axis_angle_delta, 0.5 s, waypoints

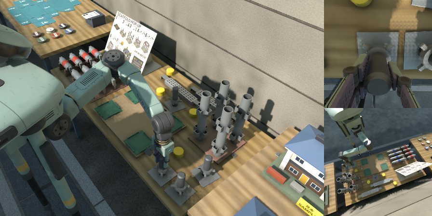R 450 -357 781, 0 0 -100, -31 -95 0, 32. Base. Camera -138 -726 1770, 61 39 -69, 54 -84 0

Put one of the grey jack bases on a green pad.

position: 0.7 1.5 3.6; rotation: 0.92 -0.40 0.02 0.3; gripper: 0.0
base: 0.0 0.0 0.0
